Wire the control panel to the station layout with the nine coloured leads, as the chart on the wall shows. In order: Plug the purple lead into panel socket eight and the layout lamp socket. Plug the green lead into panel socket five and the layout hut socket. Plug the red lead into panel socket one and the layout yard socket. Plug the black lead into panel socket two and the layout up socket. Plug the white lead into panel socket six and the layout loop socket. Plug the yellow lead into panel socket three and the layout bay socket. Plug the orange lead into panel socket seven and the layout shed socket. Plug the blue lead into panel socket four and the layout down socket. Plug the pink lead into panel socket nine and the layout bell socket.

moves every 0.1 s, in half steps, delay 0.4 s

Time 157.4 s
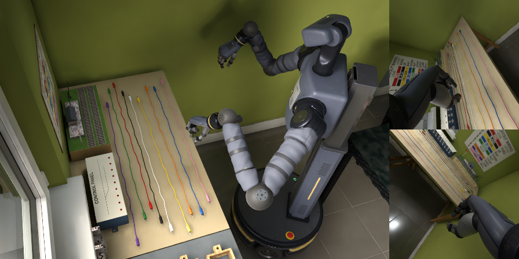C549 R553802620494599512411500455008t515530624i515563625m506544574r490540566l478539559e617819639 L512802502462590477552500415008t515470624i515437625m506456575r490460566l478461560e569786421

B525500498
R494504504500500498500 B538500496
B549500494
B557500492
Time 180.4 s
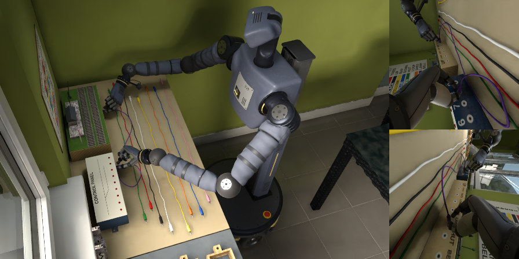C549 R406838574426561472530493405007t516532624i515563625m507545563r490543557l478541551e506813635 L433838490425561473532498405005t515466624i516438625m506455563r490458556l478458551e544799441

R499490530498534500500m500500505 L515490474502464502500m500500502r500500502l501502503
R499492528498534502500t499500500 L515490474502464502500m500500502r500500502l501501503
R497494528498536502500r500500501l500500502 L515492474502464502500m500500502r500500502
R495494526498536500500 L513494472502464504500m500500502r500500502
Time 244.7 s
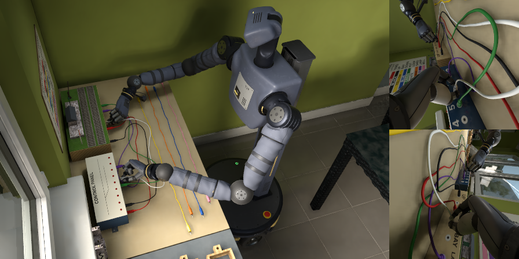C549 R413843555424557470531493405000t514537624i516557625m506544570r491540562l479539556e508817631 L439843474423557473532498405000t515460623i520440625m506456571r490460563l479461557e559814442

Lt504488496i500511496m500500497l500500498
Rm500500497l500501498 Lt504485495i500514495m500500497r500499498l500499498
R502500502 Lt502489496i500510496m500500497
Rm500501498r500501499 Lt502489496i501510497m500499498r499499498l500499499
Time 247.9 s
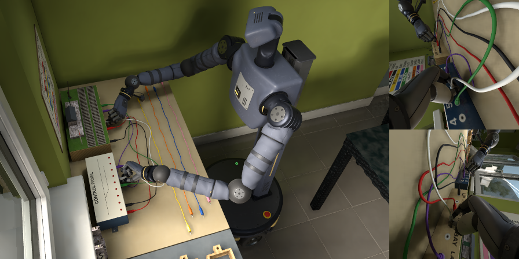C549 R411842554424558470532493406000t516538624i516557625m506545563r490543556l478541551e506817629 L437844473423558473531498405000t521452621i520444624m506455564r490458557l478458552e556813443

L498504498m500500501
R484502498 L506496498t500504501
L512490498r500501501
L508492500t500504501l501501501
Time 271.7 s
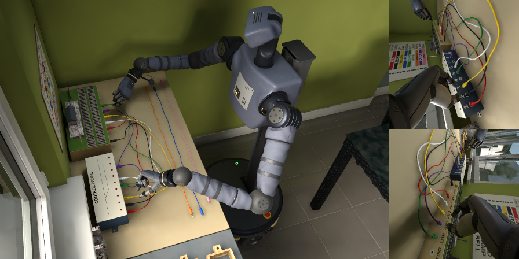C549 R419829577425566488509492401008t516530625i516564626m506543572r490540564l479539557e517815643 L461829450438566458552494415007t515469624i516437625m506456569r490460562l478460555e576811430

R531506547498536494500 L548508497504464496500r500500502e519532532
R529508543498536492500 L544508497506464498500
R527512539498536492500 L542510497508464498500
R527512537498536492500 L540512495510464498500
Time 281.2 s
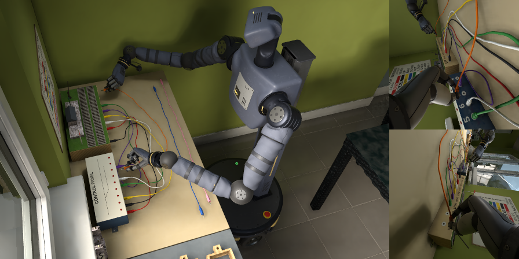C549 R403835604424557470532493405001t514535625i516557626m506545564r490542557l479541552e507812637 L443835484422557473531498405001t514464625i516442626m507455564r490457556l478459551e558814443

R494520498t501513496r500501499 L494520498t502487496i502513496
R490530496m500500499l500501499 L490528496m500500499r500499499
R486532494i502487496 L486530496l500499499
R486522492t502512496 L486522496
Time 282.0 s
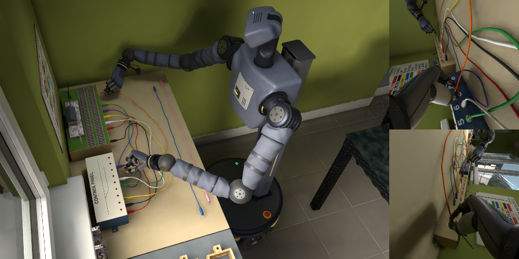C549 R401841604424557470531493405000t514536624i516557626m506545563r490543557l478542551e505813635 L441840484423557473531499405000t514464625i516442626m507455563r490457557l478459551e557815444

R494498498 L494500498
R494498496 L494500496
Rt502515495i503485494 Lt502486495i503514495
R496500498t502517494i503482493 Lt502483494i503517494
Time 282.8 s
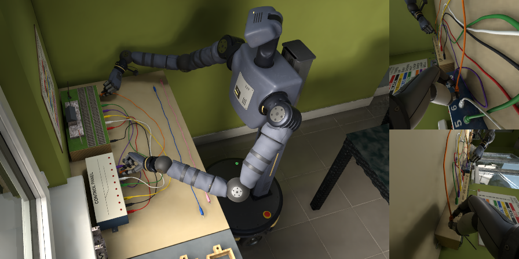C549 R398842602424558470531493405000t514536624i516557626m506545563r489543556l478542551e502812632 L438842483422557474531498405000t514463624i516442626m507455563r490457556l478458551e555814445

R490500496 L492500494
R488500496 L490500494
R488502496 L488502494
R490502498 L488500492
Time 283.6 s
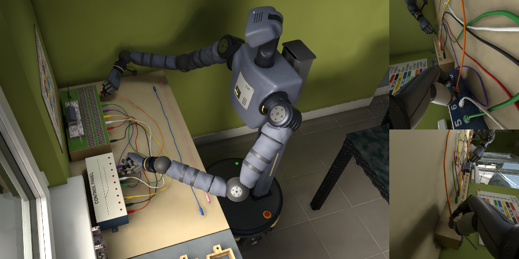C549 R397842602424558470532493405000t514537624i516557626m506545563r489543556l478542551e501811631 L437842482423558474531499405000t513463624i517443626m507455563r490457556l478458551e554813445

R500502500t500497500i499503500 Lt500503500i500497499
R502502502t500496500i499505500m500500502r500499502l500499501 L502502502t501505500i499495499m500500502r500501502l500501501
R502502502t501506500i500497499m500499511r501497510l501497509 L502504502t502494500i499501500m499501511r500503510l501503509
Rt501506500i500497499 Lt502494500i499500500
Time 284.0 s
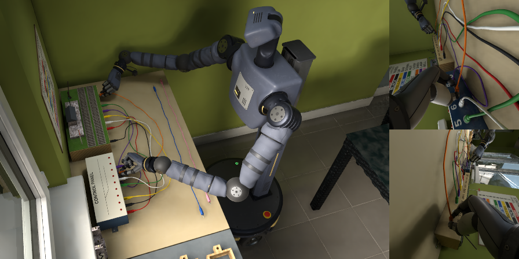C549 R397842602424557470531493405002t514535625i516558626m506545563r489543556l478542551e501811632 L437842482423557474531498405001t513465624i517441627m507455563r490457556l478458551e554813445

Rt501506500i500498500 Li499500500
Rt501505498i501494498 Lt501499499i500503499
Rt502515494i503483494m500500498r500501498l500500498 Lt502489496i502513496m500500499r500500499l500500499
Rt503524489i505474488m500500497r500500497 Lt503479492i504523492m500500497r500500497l500500497
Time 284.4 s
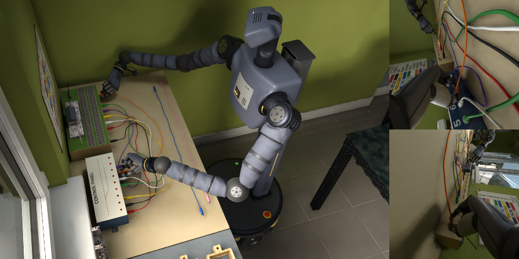C549 R397842602424557471531493405005t514532625i515561626m507544567r490541559l478540554e501811632 L437842482423557473531498405006t514467624i516437626m507456567r490459559l478460553e555813445

Rt503527488i505472487m500500497l501500497 Lt504472488i505527488l501500497
R502500502m500500497r500500497l501501497 Lm500500497r500500497l501499497
Rt504526488i505473487m500500497r500500497 Lm500500497r500500497
Rm500500497r500500497l500500498 Li505526488m500500497l500500498
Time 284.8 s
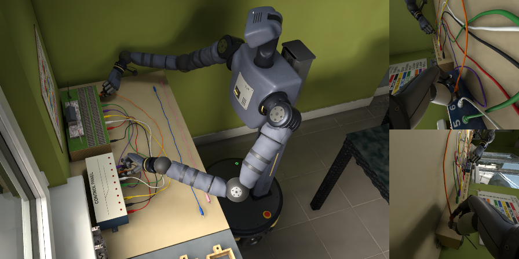C549 R397842602424557471531493405000t515537624i516558625m507544573r490540565l479539559e501811632 L437843482423557473531498405000t515462624i516440625m506456573r490460565l479461559e555813445

Rm500500497r500500497l500500498 Lt504473487m500500497r500500497l500500498
hold
Rm500500497r499501497l500501498 Lm500500497r500499497l500499498
R500500500t506532484i507467482m500500497l500501498 L500498500t505467483i506532483m500500497l500499498
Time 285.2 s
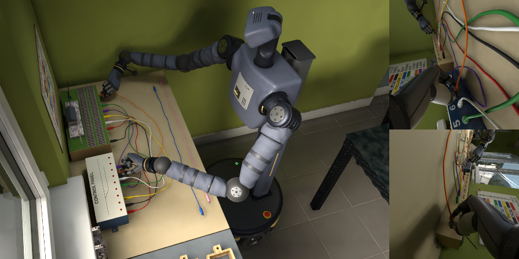C549 R397843602424557470531493405000t514538624i516558625m507544569r491540561l479540555e501811632 L437843482423557473531498405000t514462624i516441625m506456569r490460561l479460555e555813445

R496500500t506534482i507466480 L498498498t506466481i507534481
R494498500i507465480m500501498r500501499l500501499 L494498496m500499498r500499499l500499499
R490500498l500501499 L490500496m500499498l500499499
R486500496 L488500492
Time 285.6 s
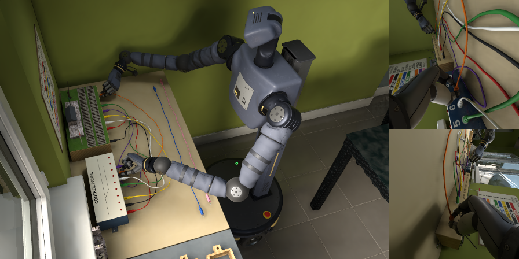C549 R397843602424557471531493405000t514538624i516558625m507544565r490540558l479540553e501811632 L437843482423557473531498405000t515461624i516441625m506456566r490460558l479460553e555813445

R482500498r500502499 L488500488t505466482r499499499
R480502498 L486502486
R480502496 L484504488
R480502494 L482502488
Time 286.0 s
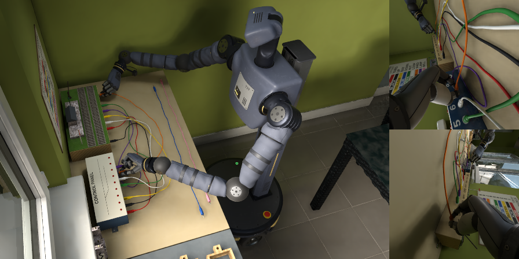C549 R397843603424558470532493405000t514539624i516558625m507545563r490541557l478541551e500811631 L437842482423558474531498405000t515461623i516441625m506455563r490459557l478459551e554813445

R478502497 L482502486
R478502497 L482502486
R478502495 L482502486
L480502488
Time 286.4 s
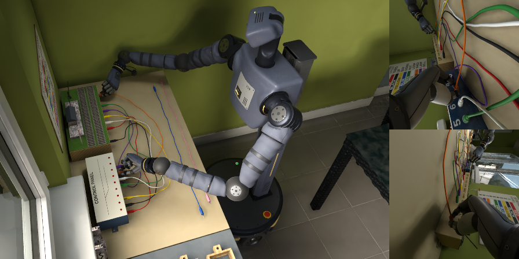C549 R396842602424558470532493406000t515539623i517558625m507545563r490543556l478542551e499810630 L436842482422558474531499405000t516461623i516441625m506455563r490458556l478458551e553812445

hold
hold
hold
R492502496t502518493i503481492 L494500498t502482493i503519493
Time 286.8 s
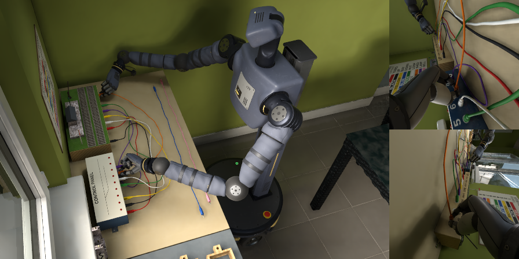C549 R395842602424558470532493406000t515539623i517558625m507545563r490543556l478542551e498809629 L436842482422558474531499405000t516461623i516441625m506455563r490458556l478458551e553812445

R500500498t500501500i500499500 L498500502t500499500i500501500
R500500498t500499500i499501500 L498500502t500501500i500498500
R500498498t500498500i499502500 L498498502t500502500i499497500
R500486500500500498500t500497499i499503499 L500486502500500496500t500502499i499496499
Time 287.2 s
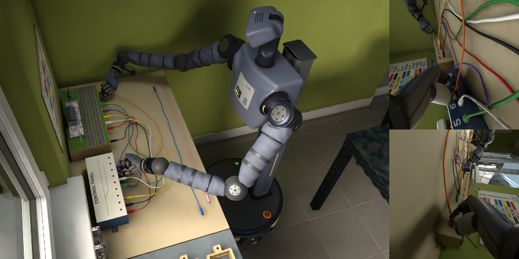C549 R395842602424558470532493406000t515539623i517558625m507545563r490543556l478542551e498809629 L435842482423558474531499405000t516461624i516441625m506455563r490458556l478458551e552812445

R504470502502500492500t500497499i499504499 L506470502502498492500t500502499i500497500
R516446506506506490500t500496500i499502500m500499502r500499501l500499501 L522452495506492490500t500502499i500499500m500500501
R532432509508516488500m500499505r500499502 L538446489508484488500t500504500m500500502r500502503l500500503
R546438509508524492500t500498501i499500500m500500506r500498506l501498505 L554456481508474492500m500501507r500502506l500501503
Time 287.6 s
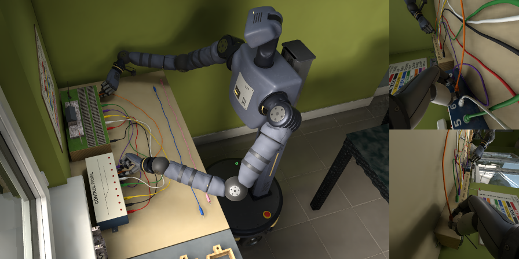C549 R395842602424558471531493405002t515536624i517560626m507545563r490543556l478542551e499810630 L435842482423557473531498405002t516464624i516439625m506455563r490458556l478458551e553812445

R550450511508530498500t500498501m500500505r500499504l501499504 L563472476506468498500t500503501m500501504l501502506
R552460511508534500500m499500504l501498504 L565484474506466500500m500501507l501501503e556540507
R550462509506536500500r500498503l500499504 L565490470504464502500m500500505r500500502l500500503
R550466509506534500500m500500502r500498503 L565494470504464504500m500500505r500500502l500500502
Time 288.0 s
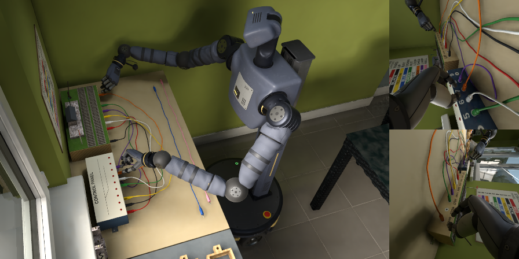C549 R399832603427564477526495403007t515532624i516564626m507544565r490542557l478541552e503809636 L440833481429564471537499407006t515467623i516436625m506455563r490459557l478458552e554811443

R550470509506534500500m500500502r500499503 L563494471502464504500
R548476509506534500500m500500502 L563496471502464502500m500500502r500500502
R548480509504534498500m500500502r500501501 L563500473502464502500r500500502l501500501
R548488511504536496500r500501501 L563502473504464502500
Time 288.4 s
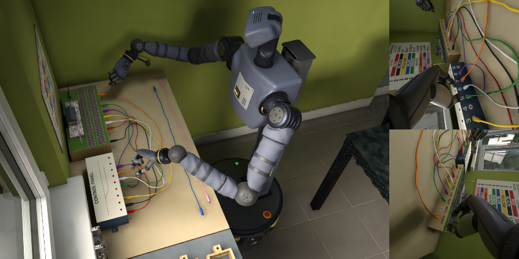C549 R410823606425566500501500400009t515530625i515564625m506544571r490540562l479539557e517811647 L454829475438566458559503419008t515470624i516437625m506457571r490460562l478460557e565818443

R548494513502536496500r500501501 L563504473504464500500l500501501
R546498513500536496500e528530481 L561506473504466498500l500501501
R546504513498536494500 L559506473504466498500
R546512513496536494500 L559508473506466498500
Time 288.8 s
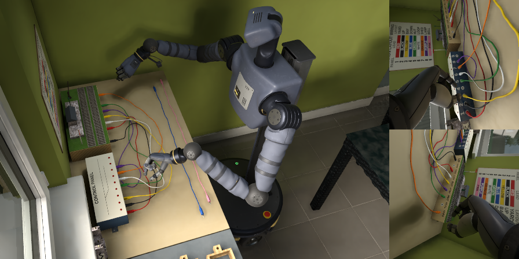C549 R421817609428566521476505403009t515530625i515564625m506544573r490539565l478539559e526812652 L468828468449566444578507437008t515470624i516437625m506457574r490460565l478460558e577825447

R546518513494534494500 L559512473508466496500
R544522513492534494500 L559514473508466496500
R542526515492534494500 L557514471508468496500
R542532515490534494500 L555514471510468496500
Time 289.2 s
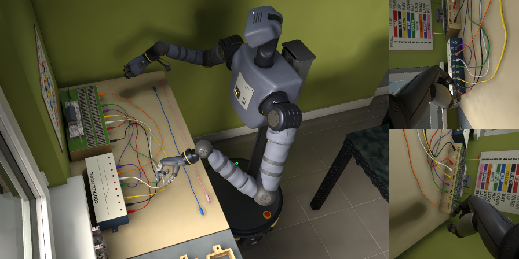C549 R432817613438568539451506413009t515530625i515564625m506544574r490540566l479539559e533817648 L482829461465568436591509460008t515470624i516437625m506456574r490460566l478461560e586830451

R544536513488532494500 L555516471510468496500
R544540515486532496500 L557516471512468496500
R542540515486532498500 L557516471512470498500
R542540515488532498500 L557516471512468500500
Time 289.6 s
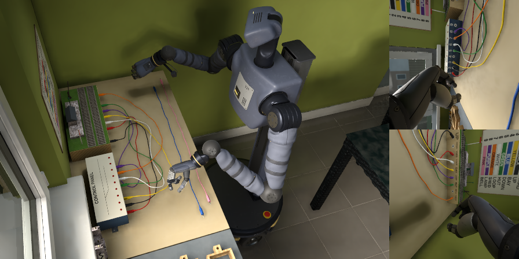C549 R442822616453573549431504428009t515530625i515564625m506544574r490540566l479539559e540824643 L496831455483573434598509484008t515470624i516437625m506456574r490460566l478461560e594832456

R542538513488530498500 L557516471512468500500
R536532511490526500500 L547514475510474500500
R526524511492520500500 L536510481506480500500
R518516508494514500500 L524506487504486498500
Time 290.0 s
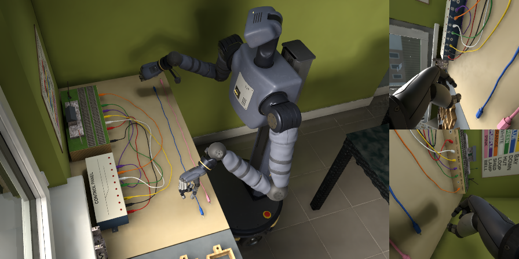C549 R452830620467579551415499447009t515530625i515564625m506544574r490540566l479539559e551830635 L509835449499579439599507508008t515470624i516437625m506456574r490460566l478461560e601834459

R510510504496508500500 L514504492502492498500
L506502496502498500500
hold
hold
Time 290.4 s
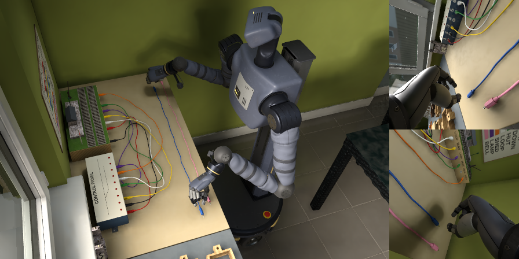C549 R461838623478584550406495466009t515530625i515564625m506544574r490540566l479539559e562833626 L521838443511584447595506530008t515470624i516437625m506456574r490460566l478461560e608834463

hold
hold
L498500500
R502502500502500500500 L498502502498500500500
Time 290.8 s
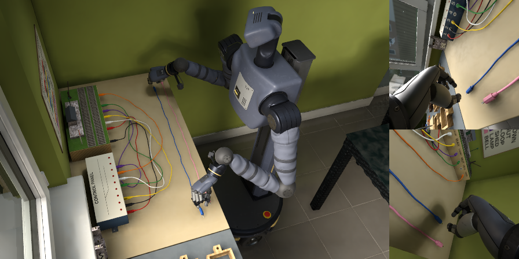C549 R462839623479584549405495468009t515530625i515564625m506544574r490540566l479539559e563833626 L522839442513584448595505531008t515470624i516437625m506456574r490460566l478461560e609834463

R502510500510502504500 L498510502490500496500
R502520498518502506500 L498520502482500494500
R502528498522502507500 L498528502478498493500
R500532498526502509500e532498489 L498534504474498491500
R500536498528500511500e528494499 L498536504472498491500
R502538496528500509500e526496495 L498536504472500491500
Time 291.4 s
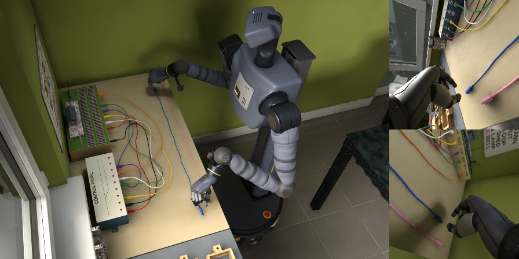C549 R462840623478581554405495469009t515530625i515564625m506544574r490540566l479539559e564834625 L521840442514581444595505531008t515470624i516437625m506456574r490460566l478461560e609834463

R502532496524502507500e518498494 L498532504478500493500
R502524498518500506500e510498500 L500524502484500494500
R500516498510500504500e504496508 L500516502488500496500
R500510500506500504500e498496512 L500510502492500498500
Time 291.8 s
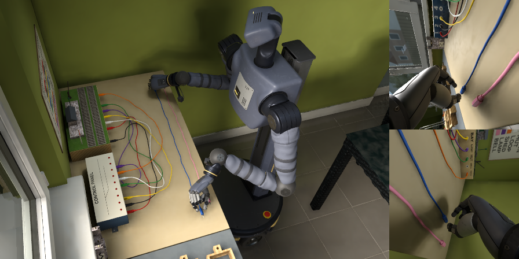C549 R462847623473568569405495468009t515530625i515564625m506544574r490540566l479539559e570833623 L521847442520568429595505531008t515470624i516437625m506456574r490460566l478461560e609835465

Re498498510
R500504500
Rt503500500
Rt504500500 Lt504501500
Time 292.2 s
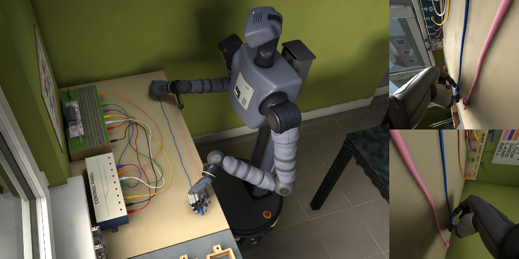C549 R462851623471558577405494469009t513530624i515564625m506544574r490540566l479539559e572832623 L521851443522557421595506531008t513469624i516437625m506456574r490460566l478461560e609835466

Rt503505500i500497500 Lt503497500i500503500
Ri500496500 Lt502496500i500504500
Rt502505500i500496500 Li500504500
R498502500t502506500i500495500 Lt503495500i501505500
Rt502506500 Lt502496500i501506500
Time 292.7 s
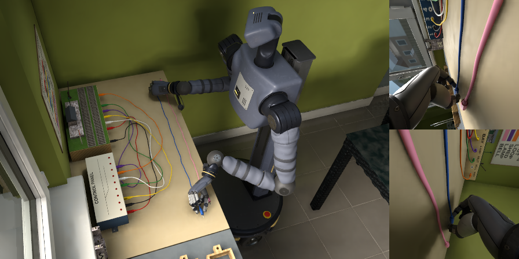C549 R462851623471557577405494468009t513530624i515564625m506544574r490540566l479539559e572833624 L521851443522557421595506531008t513469624i515437625m506456574r490460566l478461560e609835466

Rt502506500i501494500 Lt502496500i501507499
Rt502505498i501495498 Lt502496500i501508499
Rt503510496i502490496m500499498r500500498l500501499 Lt502498499i501506498
R500504500500500498500t503515494i503485494m500500497r500500497l501501497 Lt502493497i502511496m500500498r500499499l500500499
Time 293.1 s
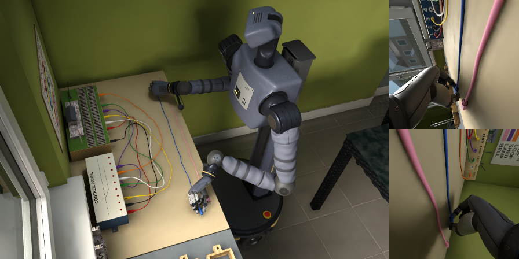C549 R462851622471557577405494468002t513535625i516560626m506544574r490540566l479539559e572833624 L521851443522557421595506531003t513466624i515439626m506456574r490460566l478461560e609835466

Ri503484494m500500497 Lt503487496i503516494m500500497r500500497l501500497
R500502500m500500497r500500497l501501498 Lt503485495i503518493m500500497
R502500500m500500497r500500497l500500498 L502502500m500500497r500500497l501499497
R502494498m500500497l500500498 L502496502m500500497r500500497l501499497
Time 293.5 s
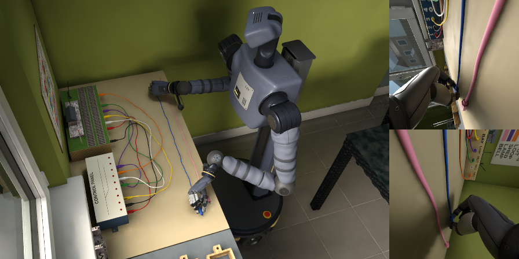C549 R462851623471557577405494468000t514537624i516559626m506544573r490540564l478539558e572833624 L521851443522557421595506531001t513465624i516441626m506456574r490460566l478461560e609835466

R502482494m500500497r499500497l500500498 L500484506i503517494m500500497
R502468490t502509497i501489496m500500497l500501498 L494470510t502489496i503514495m500500497r500500497l500500498
R497450476498492498500t501506499i500493498m500500497r500501497l500501498 L482448514504508500500t501493498i501509497m500500497l500500498
R491434458496482496500 L470434519506518500500t501494499i501508498m500500497r500499497l500500498e466498485
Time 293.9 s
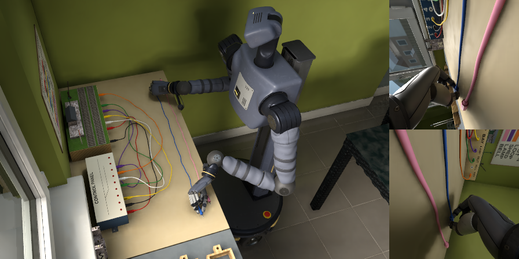C549 R462851622471557577405495468000t514537624i516558626m506544569r491540561l479540555e572833624 L521851443522557421595506531000t514463624i516442626m506456570r490460562l479460556e609835466

R483436442494472496500t501507498r500502499 L458438519508528500500m500500497l500499499
R478450436494466494500 L450450515508534498500t501493498l500499499
R475458437492464492500 L448456513510536498500t502491497i501508497r500498499
R473462437492464492500t501509497i501492497 L448462511510536500500t502490497i501509497m500499499l500499499
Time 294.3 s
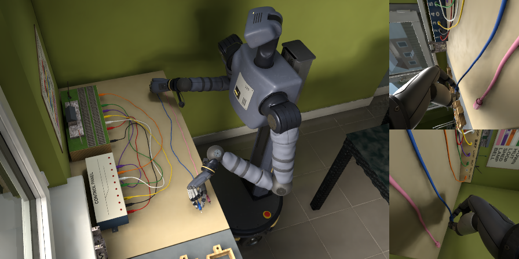C549 R462842618468558575407495464000t514536625i516558625m507544565r490541558l478541553e570833624 L518842445519559421596505527000t514464624i516443626m507456567r490460559l479460553e606836467

R473466437494464492500t502510497i502490497m500501499r500501499l500501499 L448466511510536500500t502488496i502511496
R473468437494464492500t501512496i502489496 L450468509510536498500t502487496i502512496r500499499
R473472437494464494500t501513496i502488496m500501499 L448472509508536496500t502486495i502514495m500500499
R471480439496464494500t502515495i502486495m500500499 L448480509506536496500t502485495i502515494
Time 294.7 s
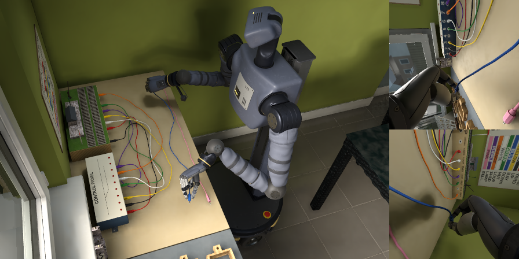C549 R456832604454563562418497442000t514536624i516558626m507544565r490542557l478541552e559832630 L507832449500564423600503502000t514465624i516443626m507456564r490458557l478459552e598835461

R471486439498462496500 L448484509504536498500
R470488435498462498500 L448488509502538498500
R470494435498462500500 L446494511500538500500
R471500437498462500500 L446502509500538500500
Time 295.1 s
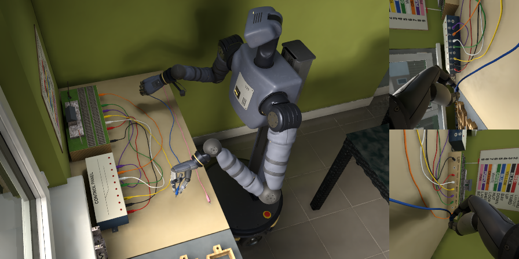C549 R449825588441568544439499420000t514536624i516558625m507545564r490543556l478542551e540829634 L494825452479569430596501472000t514464624i516443626m507455563r490457556l478458551e589830452

R471506437498462502500 L446508509498536500500
R471512437498462504500 L448512509498536502500
R471518437498464506500 L448518509496538504500
R471522439496464508500 L448522507494538506500
